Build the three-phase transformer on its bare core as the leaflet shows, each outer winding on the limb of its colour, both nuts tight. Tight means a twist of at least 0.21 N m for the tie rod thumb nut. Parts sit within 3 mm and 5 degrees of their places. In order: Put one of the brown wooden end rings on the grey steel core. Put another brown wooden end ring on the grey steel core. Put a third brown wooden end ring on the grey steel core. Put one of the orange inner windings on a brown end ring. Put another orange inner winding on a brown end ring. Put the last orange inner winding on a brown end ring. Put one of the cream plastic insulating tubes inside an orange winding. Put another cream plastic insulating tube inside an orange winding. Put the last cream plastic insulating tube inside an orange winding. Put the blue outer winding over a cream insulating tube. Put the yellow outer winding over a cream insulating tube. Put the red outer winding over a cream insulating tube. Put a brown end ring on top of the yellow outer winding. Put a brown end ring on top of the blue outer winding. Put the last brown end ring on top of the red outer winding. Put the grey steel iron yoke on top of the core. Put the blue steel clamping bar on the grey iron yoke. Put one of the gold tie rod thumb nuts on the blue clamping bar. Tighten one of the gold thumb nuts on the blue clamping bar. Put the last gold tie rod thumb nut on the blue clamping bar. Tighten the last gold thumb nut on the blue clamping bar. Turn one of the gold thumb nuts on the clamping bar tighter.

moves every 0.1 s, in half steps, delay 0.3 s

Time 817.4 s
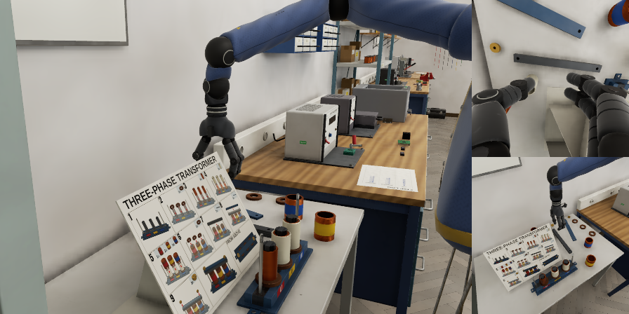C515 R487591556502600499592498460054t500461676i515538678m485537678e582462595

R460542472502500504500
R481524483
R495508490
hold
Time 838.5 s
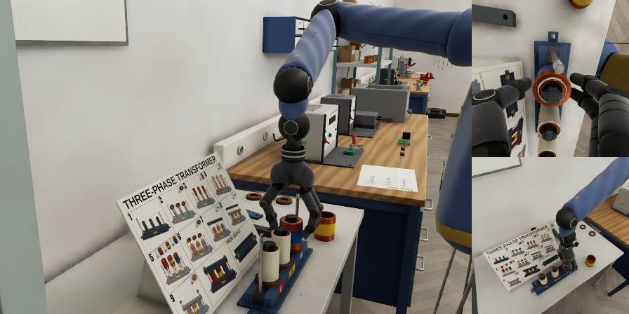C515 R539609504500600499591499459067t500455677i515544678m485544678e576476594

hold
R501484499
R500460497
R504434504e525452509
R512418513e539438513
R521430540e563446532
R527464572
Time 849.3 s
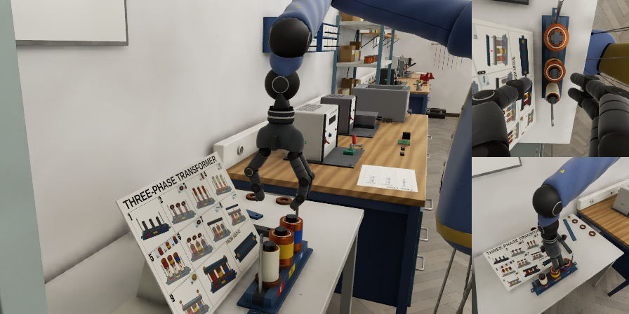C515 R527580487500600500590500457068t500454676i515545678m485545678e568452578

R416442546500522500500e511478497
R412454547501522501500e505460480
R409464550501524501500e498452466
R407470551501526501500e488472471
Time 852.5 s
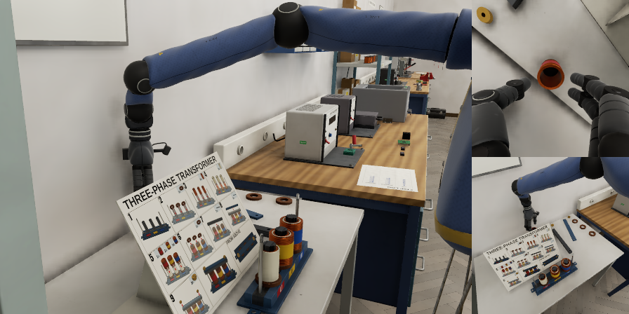C515 R436605539500600500528500404068t500454676i515545678m485545678e541483551

R501522496
hold
hold
hold
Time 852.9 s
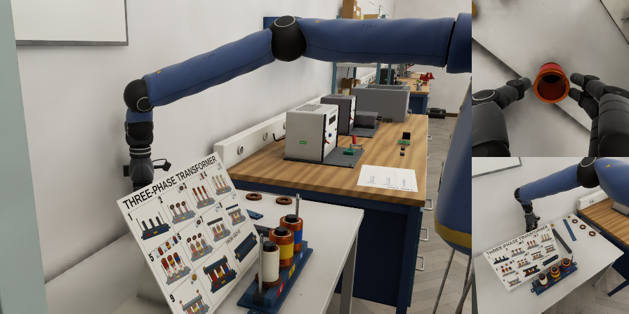C515 R436618539500600500528499404068t500454676i515545678m485545678e539492550

Rt500504500i500496500m500495500
Rt500511500i500489500m500489500
Rt500508499i500494499m500494499
R503498497t500502500i500498500m500497500
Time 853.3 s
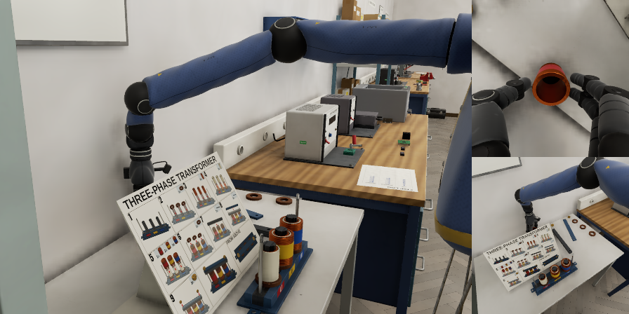C515 R436619539500600500528500404068t500454676i515545678m485545678e539493550

Rt500504499i500497499m500496499
Rt500515497i500488498m500488498
Rt500526493i500480496m500480495
Rt500529491i500478495m500477494
R503492497t500526491i500480495m500480494
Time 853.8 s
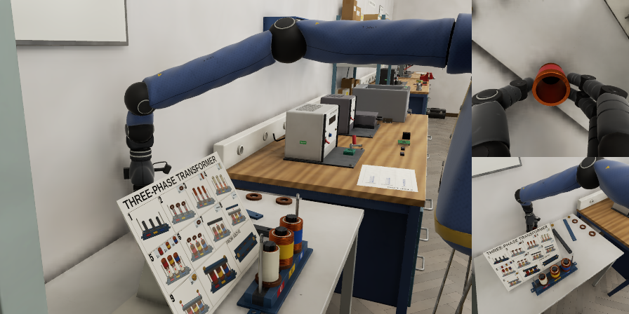C515 R436619539500600500528500404052t500462676i515537678m485536678e539493550

R501470496t500525492m500481495
R500442497t500522494i500482496m500482496
R501408499t500521494i500483496m500483496
R501386499t500520494i500484496m500484496
R503378497t500519495i500484497e504434493
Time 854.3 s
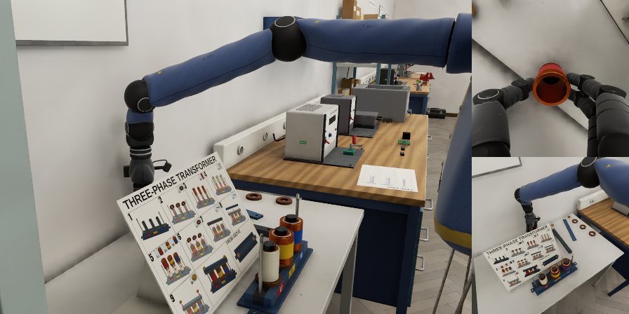C515 R436616539500600500528500404050t500463676i515536678m485535678e540492550

R505378494i500485497m500485496e505428488
R513382485500496500500
R523386475500492500500m500485497
R535392467500490497500
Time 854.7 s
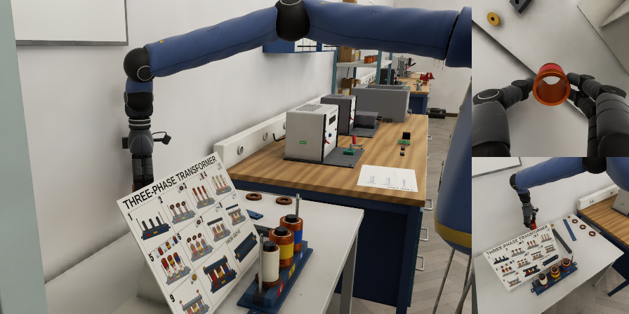C515 R436594539499600500528500404050t500463676i515537678m485536678e542478553

R546398458500488497500
R557408449499484499500t500518496i500485497e530430511
R563416444499482499500t500517496m500485497e536412502
R570424437499480499500m500486497e535416499
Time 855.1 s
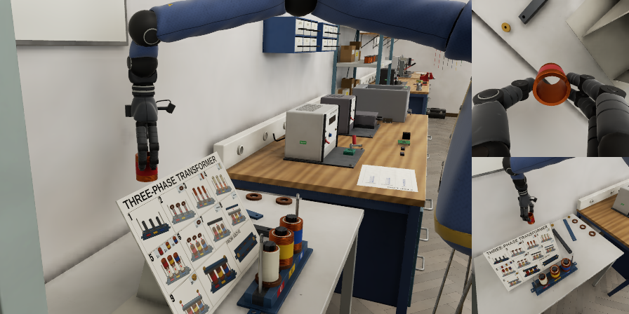C515 R442571534499600500533501406051t500463676i515537678m485536678e547461555

R574432432500478497500i500486497e534434504
R578444428500478497500e532452510
R579452426499476499500e530458511
R582458426497476497500e530464511
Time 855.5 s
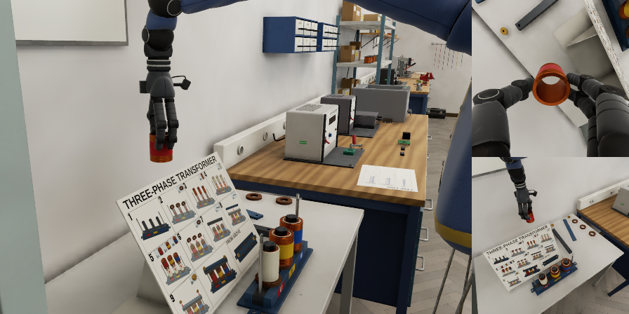C515 R453557524499600501544501410051t500463676i515537678m485536678e556443558

R585466423497476497500t500516496i500487497m500487497e526470507
R585472420500474497500e522474506
R586480419500474497500m500488497e516478503
R586490419500474497500e514484505
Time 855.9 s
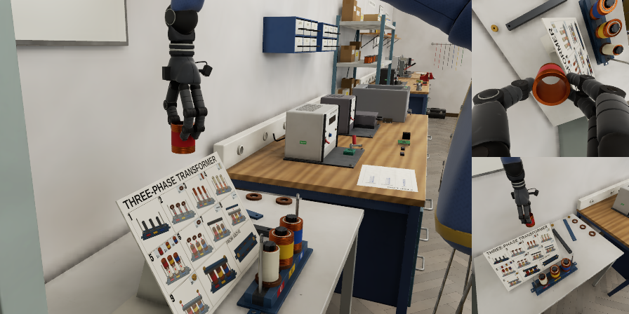C515 R472546508499600500560501420051t500463676i515537678m485536678e565432561

R588500420497474497500e510490501
R588508420497474497500e504496498
R586516422499476499500e496502496
R584530425500476497500e487510494
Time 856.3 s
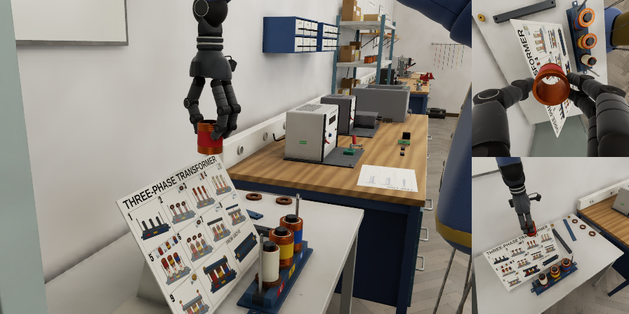C515 R490543492499600501574502433051t500463676i515537678m485536678e569427562

R579544426500476497500e478518491
R573560431499478499500e470530489
R565574440499482499500e462540488
R551588455499486499500e458554490
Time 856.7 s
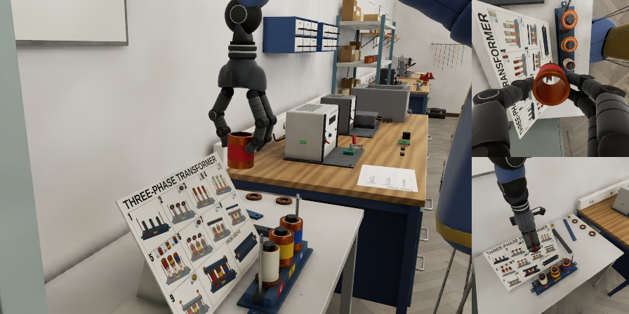C515 R508549478499600501585501447051t500463676i515537678m485536678e569426561

R538598467499490499500e456564490
R523604480499494499500e456574493
R509602490e459576495
R503584494e469566499
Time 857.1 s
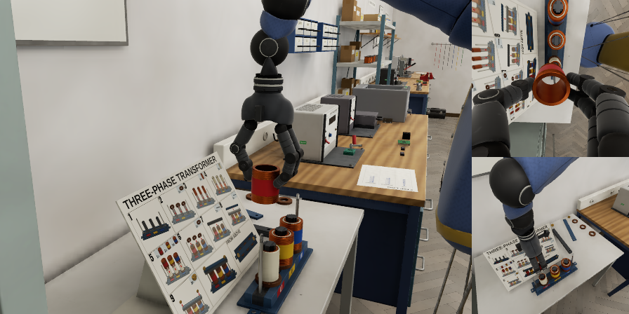C515 R520566467499600501590501457051t500463676i515537678m485536678e561433557

R503558497e480548501
R503528497
R503506497
hold
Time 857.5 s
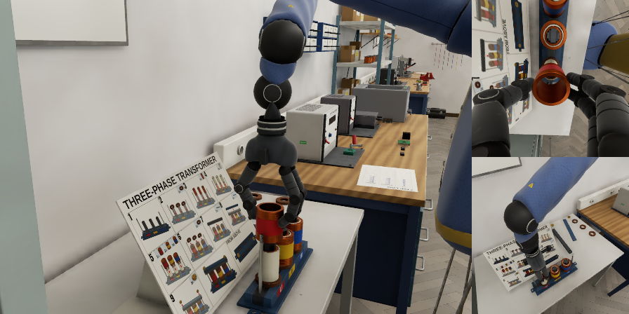C515 R522584465500600500591500459051t500463676i515537678m485536678e553447555

hold
hold
R498500496501500499500
R498504496
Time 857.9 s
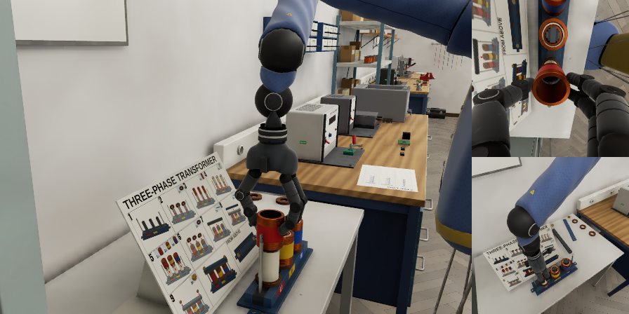C515 R522589465500600500591500459051t500463676i515537678m485536678e551450556

R500506494
R500506497
R501506499
R501506499
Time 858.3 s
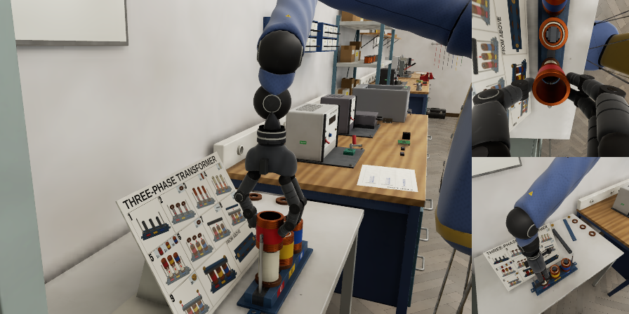C515 R522590465500600500591500459051t500463676i515537678m485536678e551451555

hold
hold
hold
R503520497
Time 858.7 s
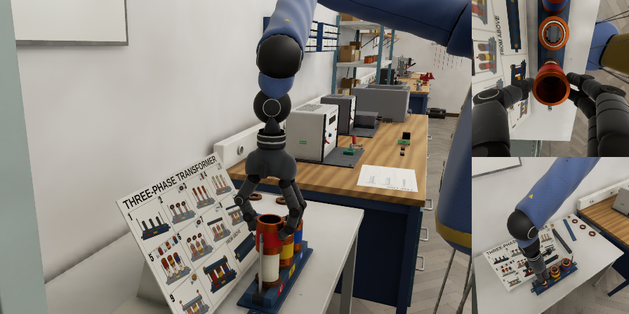C515 R522592465500600500591500459051t500463676i515537678m485536678e550452555

R503544497
R500560497e481546494
R499560499e483544492
R501552499
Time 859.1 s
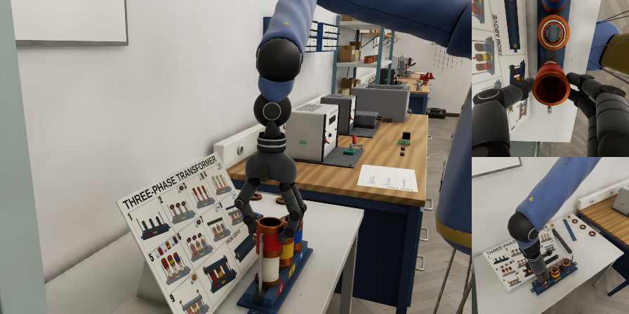C515 R522595465501600500591500459051t500463676i515537678m485536678e550454555

R503536497
R501516499501500501500
hold
hold
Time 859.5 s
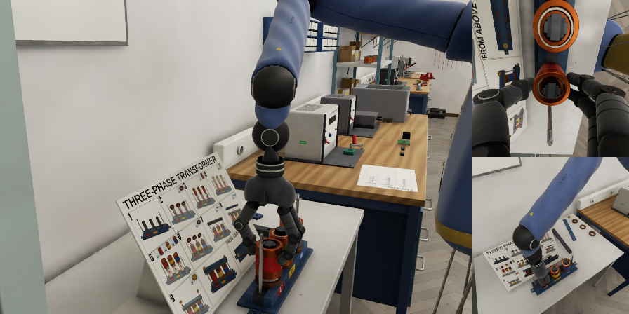C515 R522607465501600500591499459051t500463676i515537678m485536678e546463553

hold
R500500497t500508499i500493499m500494499
Rt500499500i500499500m500499500
Rt500498500i500501500m500501500
Rt500498500i500503500m500503500
Rt500497500i500504500m500504500
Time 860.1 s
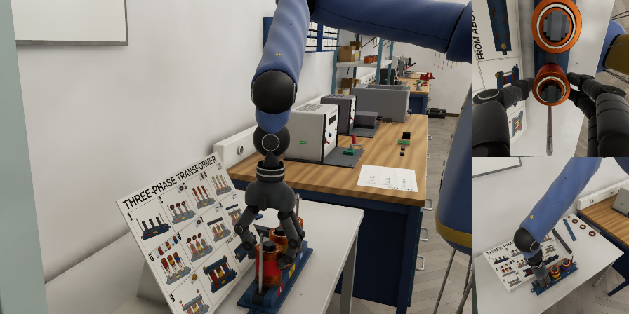C515 R522609465500600501591500459052t500462677i515537678m485536678e545465553

Rt500493500i500507500m500508500
R503498497t500494500
hold
Ri500501500
hold
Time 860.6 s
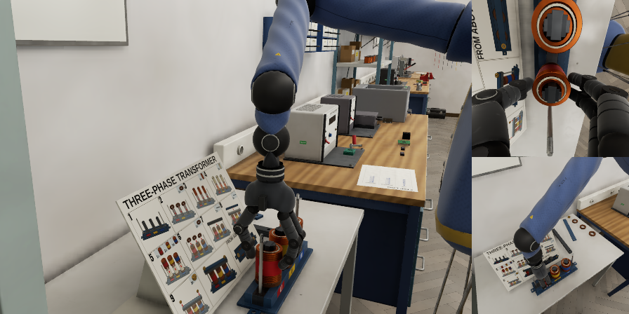C515 R522609465500600501591500459059t500459677i515540678m485539678e545465553

hold
R500498497
R500488497
R500470497
R500450497
R500436497
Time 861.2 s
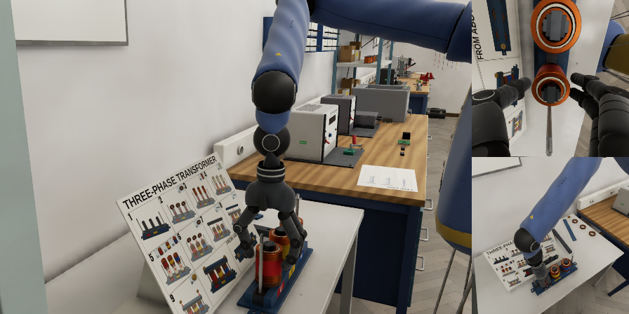C515 R522609465500600501591500459069t500454677i515545678m485545678e545465553

R503436497500500500500e520452510
R503446497
R500466497
hold
